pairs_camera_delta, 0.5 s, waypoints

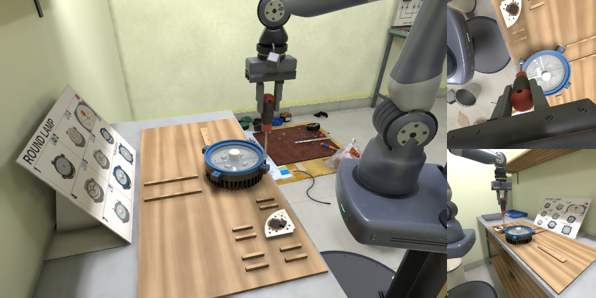R 112 -106 732, 2 85 52, -98 12 -15, 31. Camera 545, -2 -85 -52

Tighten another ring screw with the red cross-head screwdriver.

position x=-1 y=+0 z=+0 rotation rx=-0.5 ry=-18.8 rz=-11.6 grip=-10
